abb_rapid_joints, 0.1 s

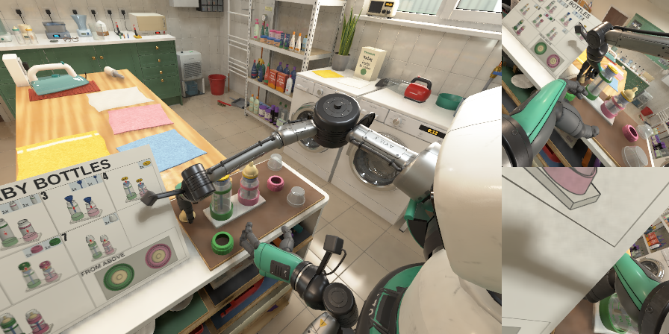R joints 109 14 -115 83 65 -73 102, 602 -30 889, 0 1 -100, 91 -42 0, 42, tips 15 18 124, 24 75 126, 6 75 125, -10 40 66, -21 39 60. L joints 41 23 -86 136 -38 -94 147, 365 -85 957, 60 -73 -34, -77 -63 0, 70, tips 15 -4 125, 24 -89 126, 6 -90 126, -10 -40 66, -21 -39 60. Torso joints 231. Base. Camera 198 234 1420, 46 -64 -61, -78 -62 6
T_ROB_R: MoveAbsJ [108.9,14.5,-114.6,82.9,65.1,-72.6,101.6], vmax, fine, tool0;
T_ROB_R: g_MoveTo 41.8;
T_ROB_R: Set_thumb [14.6,18.3,124.5];
T_ROB_R: Set_index [24.2,74.7,125.5];
T_ROB_R: Set_middle [5.9,75.5,125.0];
T_ROB_R: Set_ring [-9.9,40.3,65.9];
T_ROB_R: Set_little [-21.0,38.7,60.0];
T_ROB_L: MoveAbsJ [41.4,22.9,-86.1,136.0,-37.5,-94.3,147.3], vmax, fine, tool0;
T_ROB_L: g_MoveTo 70.3;
T_ROB_L: Set_thumb [15.2,-4.2,124.7];
T_ROB_L: Set_index [23.7,-89.2,125.6];
T_ROB_L: Set_middle [5.8,-89.6,125.8];
T_ROB_L: Set_ring [-9.9,-40.4,66.1];
T_ROB_L: Set_little [-21.0,-39.5,59.6];
Set_torso [230.6];
Set_base [0.0,0.0,0.0];

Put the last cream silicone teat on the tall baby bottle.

T_ROB_R: MoveAbsJ [109.0,14.5,-114.5,82.9,65.2,-72.7,101.4], vmax, fine, tool0;
T_ROB_R: g_MoveTo 33.2;
T_ROB_R: Set_thumb [14.6,23.3,124.5];
T_ROB_R: Set_index [24.2,68.7,125.5];
T_ROB_R: Set_middle [5.9,71.5,125.0];
T_ROB_R: Set_ring [-10.0,40.1,65.0];
T_ROB_R: Set_little [-20.8,38.6,60.0];
T_ROB_L: g_MoveTo 70.6;
T_ROB_L: Set_thumb [15.3,-3.9,124.7];
T_ROB_L: Set_index [23.8,-89.0,125.6];
T_ROB_L: Set_middle [5.8,-89.8,125.8];
T_ROB_L: Set_ring [-10.2,-40.4,66.3];
T_ROB_L: Set_little [-20.6,-39.5,59.6];
Set_base [0.0,0.1,0.0];
